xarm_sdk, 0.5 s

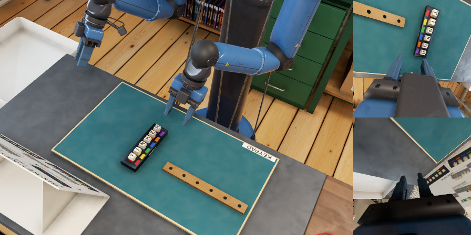R 440 -312 169, 46 -12 -88, 59 78 20, 30. L 427 31 118, 26 -15 -95, 4 -99 16, 52. Base. Camera 1120 386 1015, -58 -30 -76, -52 85 6
right.set_servo_cartesian([439.9, -312.3, 168.8, 167.0, 25.8, 137.3])
right.set_gripper_position(274)
left.set_servo_cartesian([426.9, 31.5, 117.8, 170.4, -14.5, 4.7])
left.set_gripper_position(467)
base.move(0.0, 0.0, 0.0)

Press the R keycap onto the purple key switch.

right.set_servo_cartesian([439.8, -312.2, 169.0, 167.1, 25.9, 137.3])
left.set_servo_cartesian([398.8, 92.6, 139.3, 164.3, -24.5, 14.0])
left.set_gripper_position(850)
base.move(0.0, -0.1, 0.0)
